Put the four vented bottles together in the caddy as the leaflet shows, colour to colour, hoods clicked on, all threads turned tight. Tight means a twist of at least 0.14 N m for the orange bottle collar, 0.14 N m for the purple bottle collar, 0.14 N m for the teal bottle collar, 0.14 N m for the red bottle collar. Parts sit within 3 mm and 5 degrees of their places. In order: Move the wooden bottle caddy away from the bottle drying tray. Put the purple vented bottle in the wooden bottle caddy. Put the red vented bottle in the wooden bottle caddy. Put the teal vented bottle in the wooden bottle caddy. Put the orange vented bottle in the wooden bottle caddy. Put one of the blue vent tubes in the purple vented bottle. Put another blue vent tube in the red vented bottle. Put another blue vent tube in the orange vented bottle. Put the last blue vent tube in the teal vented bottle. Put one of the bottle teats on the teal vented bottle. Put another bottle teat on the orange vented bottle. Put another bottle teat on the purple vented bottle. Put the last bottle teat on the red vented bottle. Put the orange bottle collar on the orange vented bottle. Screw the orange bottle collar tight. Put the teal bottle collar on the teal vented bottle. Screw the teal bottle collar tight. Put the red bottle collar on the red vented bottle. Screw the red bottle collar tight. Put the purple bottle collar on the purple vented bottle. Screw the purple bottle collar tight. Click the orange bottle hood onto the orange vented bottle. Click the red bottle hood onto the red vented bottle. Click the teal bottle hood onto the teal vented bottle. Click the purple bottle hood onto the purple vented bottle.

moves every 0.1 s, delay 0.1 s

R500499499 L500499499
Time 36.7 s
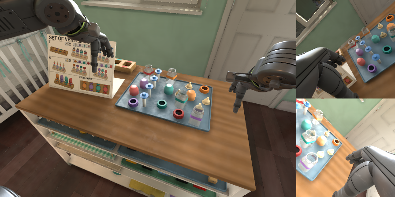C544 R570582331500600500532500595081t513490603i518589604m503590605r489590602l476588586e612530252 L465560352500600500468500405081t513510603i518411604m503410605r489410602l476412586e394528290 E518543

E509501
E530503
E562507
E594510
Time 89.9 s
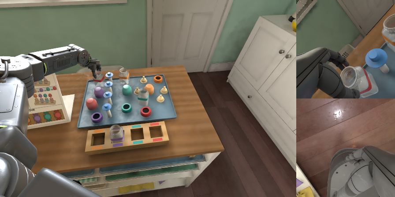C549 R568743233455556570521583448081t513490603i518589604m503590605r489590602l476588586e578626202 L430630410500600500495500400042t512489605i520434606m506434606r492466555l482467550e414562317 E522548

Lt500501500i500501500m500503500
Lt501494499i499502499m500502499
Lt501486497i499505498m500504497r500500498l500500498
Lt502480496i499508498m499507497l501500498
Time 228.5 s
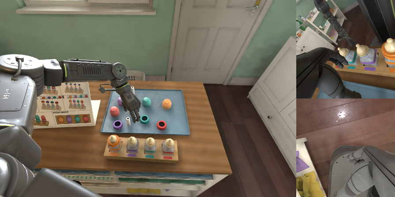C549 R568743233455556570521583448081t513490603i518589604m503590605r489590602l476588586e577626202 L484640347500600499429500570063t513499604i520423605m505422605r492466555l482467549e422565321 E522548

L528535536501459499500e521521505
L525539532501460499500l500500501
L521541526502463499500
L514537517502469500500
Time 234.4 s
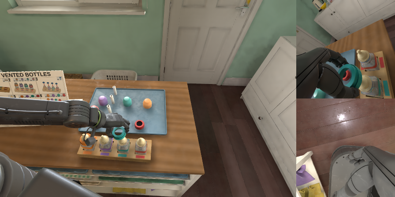C549 R567744234455555570521583448081t513490603i518589604m503590605r489590602l476588586e576626203 L470634319500600500411500454047t513490605i520431605m505431605r491464547l482465542e384559288 E522548

hold
L499499499
hold
hold
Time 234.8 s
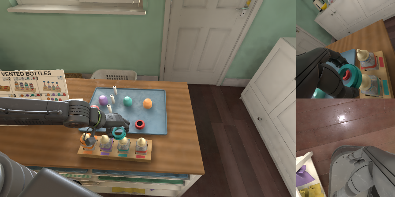C549 R569743233455556570521583448081t513490603i518589604m503590605r489590602l476588586e579626202 L472634319500600500411500454047t513490605i520431605m505431605r491464547l482465542e387559289 E522548

hold
hold
hold
L501506499
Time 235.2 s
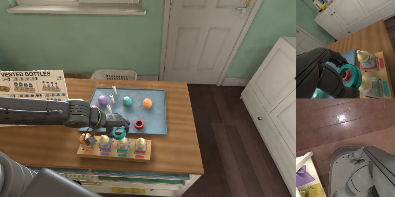C549 R568743233455556570521583448081t513490603i518589604m503590605r489590602l476588586e578626203 L471634319500600500411500454047t513490605i520431605m505431605r491464547l482465542e386559289 E522548

L502514499
L502525499500500501500
L501533499
L500533499
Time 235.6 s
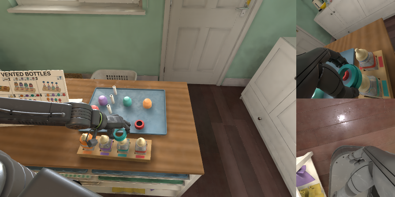C549 R568743234455556570521583448081t513490603i518589604m503590605r489590602l476588586e578626203 L472640319500600500411500454047t513490605i520431605m505431605r491464547l482465542e388560293 E522548

L500527499
L500517498
hold
hold
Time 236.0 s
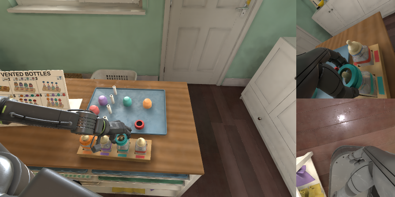C549 R568743233455556570521583448081t513490603i518589604m503590605r489590602l476588586e578626202 L472648319499600500411499454047t513490605i520431605m505431605r491464547l482465542e391562296 E522548

hold
hold
L501499500
L501500500
hold
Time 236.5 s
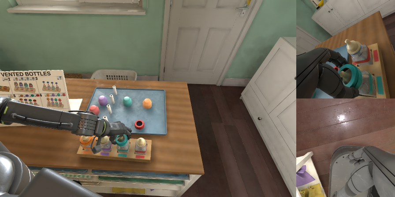C549 R568743233455556570521583448081t513490603i518589604m503590605r489590602l476588586e578626202 L472649319499600500411500454047t513490605i520431605m505431605r491464547l482465542e391562296 E522548

L501502499
L501503499
L500504499
L500505499
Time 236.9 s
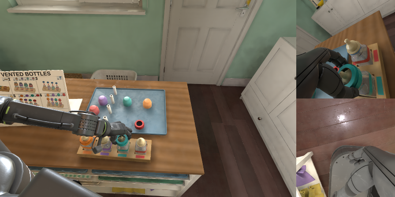C549 R568743233455556570521583448081t513490603i518589604m503590605r489590602l476588586e578626202 L472650319499600500411500454047t513490605i520431605m505431605r491464547l482465542e392563297 E522548

L500505499i498513498m501513497
L500505499
L500505499
L500504499
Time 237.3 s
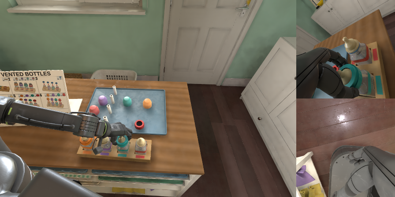C549 R568743233455556570521583448081t513490603i518589604m503590605r489590602l476588586e578626202 L472652319500600500411500454047t513490605i520431605m506431605r491464547l482465542e392563298 E522548

L500504499
hold
hold
L500501499
hold
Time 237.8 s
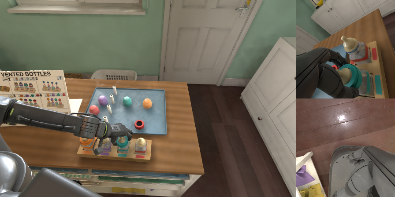C549 R568743234455556570521583448081t513490603i518589604m503590605r489590602l476588586e578626203 L472653319499600500411500454047t513490605i520432605m506431605r491464547l482465542e393564298 E522548

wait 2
Le498505496
Le496509492
Le495511490
Le495509491
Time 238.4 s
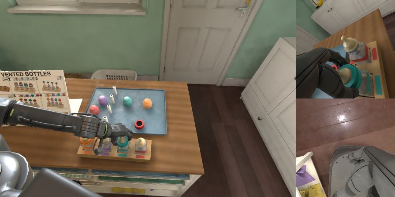C549 R568743234455556570521583448081t513490603i518589604m503590605r489590602l476588586e577626203 L472653319499600500411499454047t513491605i520432605m506431605r491464547l482465542e392566296 E522548

Le496510491
Le496510491
Lt503474495m500512498e496510491
Le496509491
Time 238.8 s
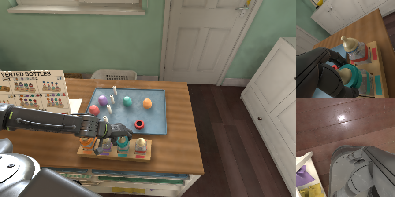C549 R568743234455556570521583448081t513490603i518589604m503590605r489590602l476588586e578626203 L472652319499600500411499454047t513491605i520432605m506431605r491464547l482465542e390569294 E522548

Le497510491
Le497511490
hold
hold
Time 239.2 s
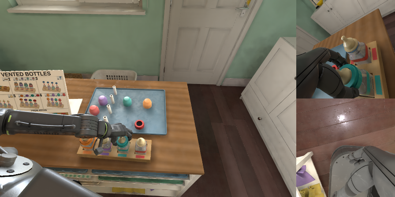C549 R568743234455556570521583448081t513490603i518589604m503590605r489590602l476588586e578626203 L472653319499600500411499454047t513491605i520432605m506431605r491464547l482465542e389572291 E522548

hold
hold
hold
L500501499500505500500
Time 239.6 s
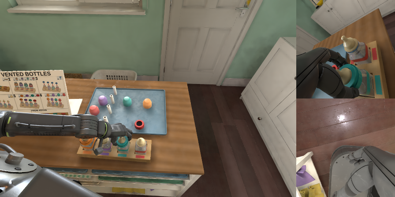C549 R568743234455556570521583448081t513490603i518589604m503590605r489590602l476588586e578626203 L472653319499600500411500454047t513491605i520432605m506431605r491464547l482465542e389572290 E522548

L499502498500525501500
L499502499499545501500
L499501500500560500500
L501501501499567499500
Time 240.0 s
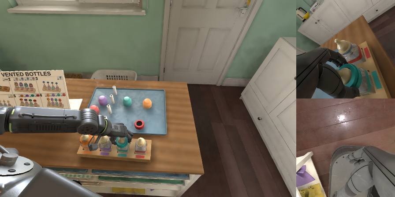C549 R568743234455556570521583448081t513490603i518589604m503590605r489590602l476588586e577626203 L472653319497600500400497492047t514490605i519431605m506431605r491464547l482465542e391572294 E522548

L501501500499570498500
L502501499498571498500
L501501499498571498500
L501501499498571499500
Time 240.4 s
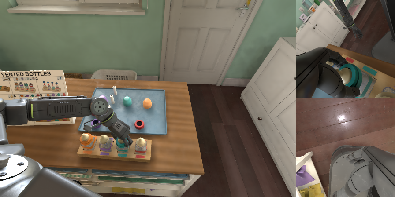C549 R568743234455556570521583448081t513490603i518589604m503590605r489590602l476588586e578626203 L472653319499600501425499567047t515490605i519431605m506431605r491464547l482465542e400579301 E522548

L502501499499571500500t500474495
L503501498499571501500
L502501499500570501500
L500501500500570501500t498474494i499511499m499510498
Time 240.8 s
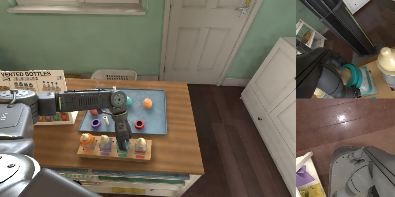C549 R568743233455556570521583448081t513490603i518589604m503590605r489590602l476588586e578626203 L473653318501600501497499600047t516491605i520432605m506432605r491464547l482465542e415578314 E522548

L498501501500570502500
L498500501500570502500
L498500501500570502500
L498500500500565502500
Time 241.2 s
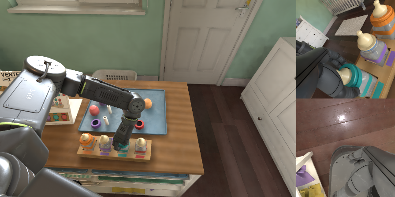C549 R568743233455556570521583448081t513490603i518589604m503590605r489590602l476588586e577626202 L472653319501600501570499571047t515490604i520431605m505431605r491464547l482465542e434564325 E522548

L499500500500545501500t498475495i499514499m500512498
L499500499500524501500
hold
hold
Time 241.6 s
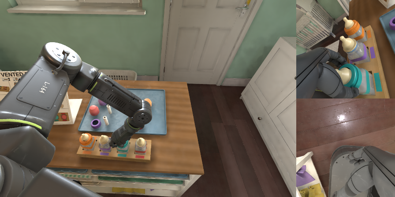C549 R568743233455556570521583448081t513490603i518589604m503590605r489590602l476588586e577626202 L472653319500600500592500539047t513490604i520431605m505430605r491464547l482465542e441560327 E522548

hold
L500500499t499482497i499510499m500509498
Lt500495500i500503500m500503500
Lt500501500i500499500m500499500e504496501
Lt500501500i500498500m500499500
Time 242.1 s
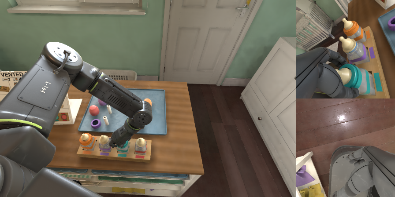C549 R568743233455556570521583448081t513490603i518589604m503590605r489590602l476588586e577626202 L472653319499600500592500538049t513491604i520430606m505429605r491464547l482465542e442559327 E522548

Lt500501500i500498500m500498500
Lt500502500i500498500m500498500
Lt500504500i500496500m500496500
hold
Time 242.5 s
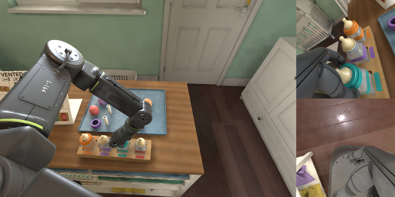C549 R568743233455556570521583448081t513490603i518589604m503590605r489590602l476588586e577626202 L472653319500600500592500538054t513494604i520427606m505427605r491464547l482465542e443559328 E522548

L499499499500495500500t500503500i500499500m500499500r500501503l500501503e500498500
L499499499500474500500t500501500i500502500m500501500e496495500
L499499500500451499500t499500500i500502500m500502500r500501506l501502505
L499498500500435499500t500499500r500500504l500501502
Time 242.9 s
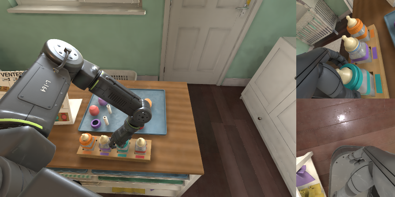C549 R568743233455556570521583448081t513490603i518589604m503590605r489590602l476588586e577626202 L472653319500600500580500559057t513496604i520427606m505426605r491465550l482466546e441558327 E522548

L499498500500429499500r500500502
L498498500500427499500t500499500r500500502l500500501
L499499500500426499500
L499499500500425499500e440512471
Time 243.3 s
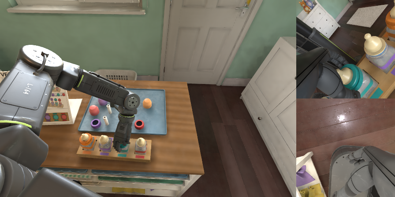C549 R568743233455556570521583448081t513490603i518589604m503590605r489590602l476588586e578626202 L472652319500600501510499599056t513495604i520427606m505427605r491466553l482467548e425561323 E522548

L499499500499425499500r500500502l501500501
L498499500499425499500l501500501
L498499500499426499500l500500501
L499499499500426499500r500501501l500500501
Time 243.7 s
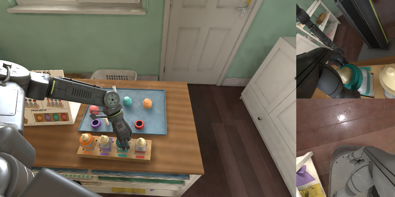C549 R568743233455556570521583448081t513490603i518589604m503590605r489590602l476588586e578626202 L472653319499600501431499572056t513495604i520427606m505427605r491466555l482467549e407563312 E522548

L499499499500428499500l500500501e460499462
L500498499501436499500
L501498499501446498500e477503473
L502497498501454497500
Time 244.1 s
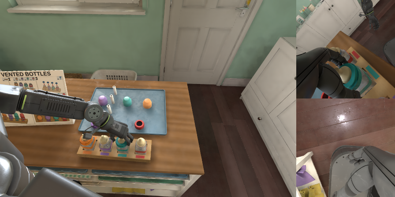C549 R568743233455556570521583448081t513490603i518589604m503590605r489590602l476588586e578626203 L471653319497600500400497505056t513495604i520427606m505427605r491467556l482467550e396563302 E522548

L502498497500456497500e483513475
L502498498501456498500
L500498499501454499500e491517482
L501497501502449499500
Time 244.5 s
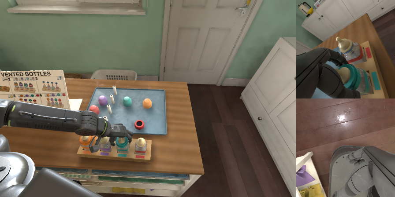C549 R568743233455556570521583448081t513490603i518589604m503590605r489590602l476588586e578626203 L472653318498600498410498456056t513495604i520427606m505427605r491467556l482467550e391568295 E522548

L501498501502440499500
L501497502503443498500
L501497501503461498500
hold
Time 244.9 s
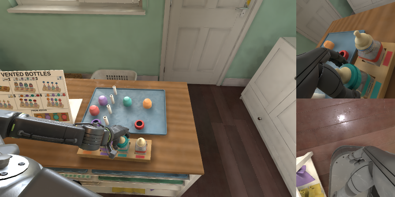C549 R568743233455556570521583448081t513490603i518589604m503590605r489590602l476588586e577626203 L472653319500600499451499413056t513495604i520427606m505427605r491467556l482467550e392575294 E522548

hold
L500499499501498500500
hold
hold
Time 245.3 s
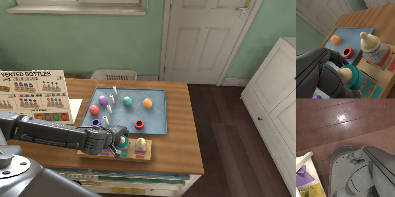C549 R568743233455556570521583448081t513490603i518589604m503590605r489590602l476588586e577626203 L472653319501600500457501410056t513495604i520427606m505427605r491467556l482467550e393576295 E522548

Lt500497500i500501500m500502500
Lt500491500i500507500m500508500
Lt500488500i500511500m500512500
Lt500497500i500502500m500503500
L500500499t500488499i499502500m500503499r500500498l500500499
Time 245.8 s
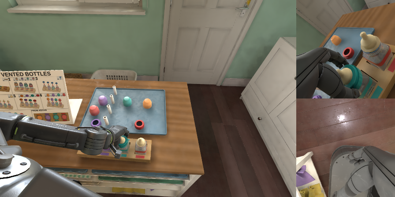C549 R568743233455556570521583448081t513490603i518589604m503590605r489590602l476588586e577626203 L472652319501600500457501410049t513493605i520432606m505431606r491467556l482467550e393576295 E522548

L500501499t501477497i499506500m500507498l501500498
L500502499t502474495i499509499m500510497r500500497
L500502500t502476496i499510499m499512497l501500498
L500502500t502475495i499513498m499514497r500500498l500500498
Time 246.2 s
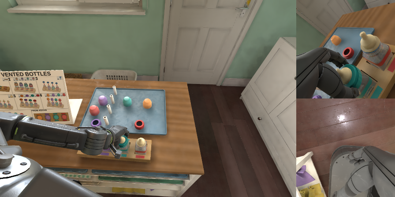C549 R568743234455556570521583448081t513490603i518589604m503590605r489590602l476588586e577626203 L472653319501600501457501410047t513490604i520430606m505430605r492467553l483467547e393576295 E522548

Lr500500498
L500501500500502501500r500500498l500500498
L500501500500519501500
L499502499499540501500r500500498l500499498
L499502499499556500500
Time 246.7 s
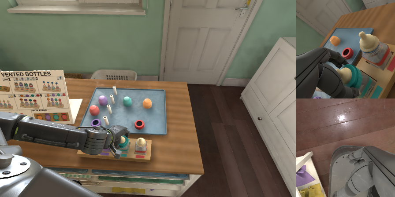C549 R568743234455556570521583448081t513490603i518589604m503590605r489590602l476588586e577626203 L472653319499600500447500415047t513490605i520431605m505430605r492467551l482467545e392574294 E522548

L498501499499563500500r500500498l500499498
L499501500497559498500
L500500501494555497500
L500501502499563497500t501476495m501514497r500499499l500499499
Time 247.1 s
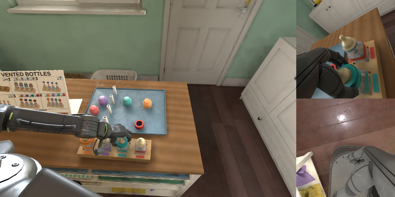C549 R568743234455556570521583448081t513490603i518589604m503590605r489590602l476588586e577626203 L471653318497600498405497469047t513489604i520430605m504430605r492467549l482466543e391567296 E522548

L501501502503570497500
L501501501503573496500
L502501500501570497500
L502501500499568498500r500499499
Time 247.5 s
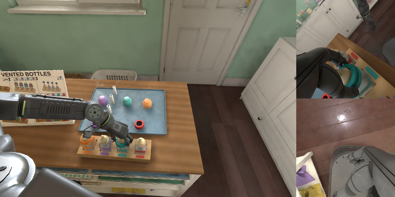C549 R568743234455556570521583448081t513490603i518589604m503590605r489590602l476588586e577626203 L471653319499600501410498544047t513490604i520431605m506430605r492466548l482465543e399570304 E522548

L502502500499567500500
L501501500499567500500
L501501499499566501500
L502501499500566501500m500513498r499499500
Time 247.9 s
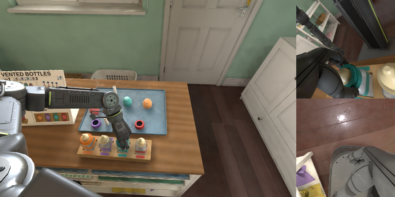C549 R568743233455556570521583448081t513490603i518589604m503590605r489590602l476588586e577626203 L472653319501600501466499594047t513490604i520431605m506430605r492465547l482465542e411575313 E522548

L502501499500566501500
L501501499500567501500
L500501499500567501500
L499501500500566502500
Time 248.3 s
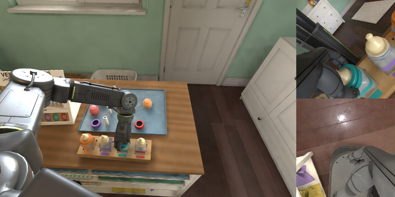C549 R568743233455556570521583448081t513490603i518589604m503590605r489590602l476588586e577626202 L472653319501600500541499591047t514491604i521431605m506431605r491464547l482465542e428568323 E522548

L499501500500564502500
L499500500500547501500
L500500499500527501500
hold
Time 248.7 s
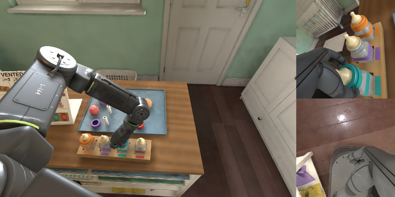C549 R568743233455556570521583448081t513490603i518589604m503590605r489590602l476588586e577626202 L472653319500600500588500548047t514490604i521431605m506431605r491464547l482465542e439561327 E522548

hold
hold
L500499499t499479496i499509499m499510498
L499499499500496500500t500492500i499503500m500504500e503494501
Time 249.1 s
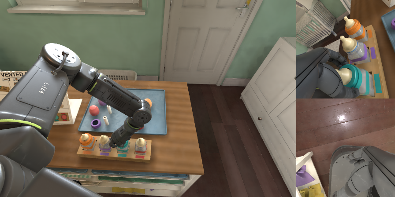C549 R568743233455556570521583448081t513490603i518589604m503590605r489590602l476588586e577626202 L472653319500600500590500543047t514490604i521431605m506431605r491464547l482465542e440560327 E522548

L499499499500476499500t500501500i500499500m500499500e498491500
L499499499500453499500i500499500
L499499499500436500500t501501500i500498500m500498500
L499499499500429500500t501502500i500498500m500498500
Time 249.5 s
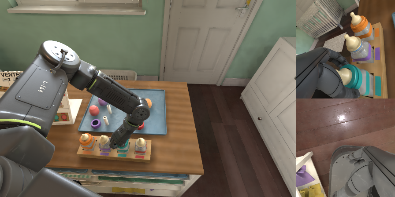C549 R568744233455556570521583448081t513490603i518589604m503590605r489590602l476588586e576626203 L471653319500600500572500570051t513493604i521430605m506429605r491464547l482465542e436559326 E522548

L498499499500427500500t501503500i500496500m500496500e452508484
L499499499500426499500t500503500i500497500m500498500e443512476
L499499500500426499500i500499500r500500501l500500501
L499499500499426499500t499501500r500501504l501502502
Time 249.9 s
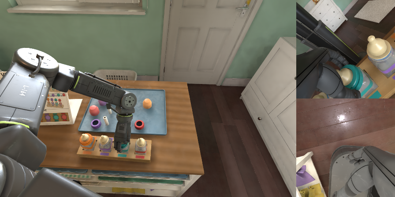C549 R568743233455556570521583448081t513490603i518589604m503590605r489590602l476588586e577626202 L472653318500600501496499600057t514496604i521426605m506426605r491464547l482465542e419563320 E522548

L499499500499426499500t499499500r500501503l500501503
L499499499500426499500i499500500r500501505l501502505
L499499500500426499500
L499499499501428499500r500501504l500500503e461500462
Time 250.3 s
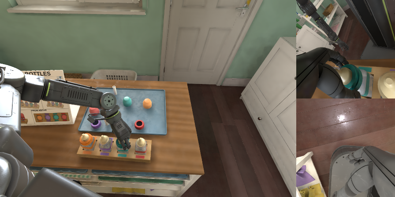C549 R568743233455556570521583448081t513490603i518589604m503590605r489590602l476588586e578626202 L472653319498600501422498562057t513495604i520426605m506426605r491466552l482467547e402563308 E522548

L500498499501437498500r500500502l500500501
L501497498501447497500l500500502e477504472
L502497497500455497500r500500501
L502498497500458497500e485512477
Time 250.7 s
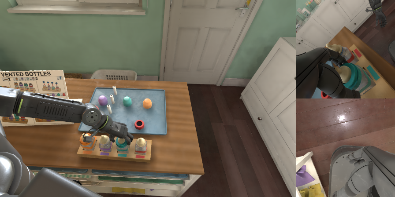C549 R568743233455556570521583448081t513490603i518589604m503590605r489590602l476588586e578626203 L471654319498600500400498496056t513495604i520426605m506426605r491466555l482467549e393564299 E522548

L502498498501456498500e488517478
L501498500501453499500
L500497501502447499500
L501497502503439499500
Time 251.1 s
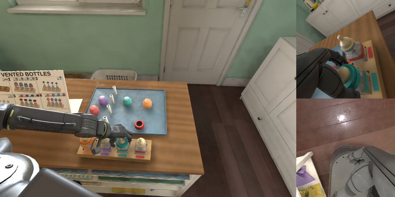C549 R568743233455556570521583448081t513490603i518589604m503590605r489590602l476588586e577626203 L471654318499600498415498447056t513495604i520426605m506426605r491466555l482467550e391570294 E522548

L502497502503441499500
L502497501503458499500
hold
hold
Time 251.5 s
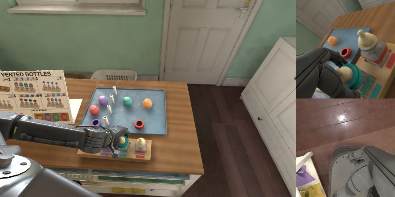C549 R568743233455556570521583448081t513490603i518589604m503590605r489590602l476588586e577626203 L472653319500600499459500409056t513495604i520426605m506426605r491466555l482467550e393577294 E522548

hold
hold
Lt500498500i500502500m500502500
Lt500493500i500508500m500507500
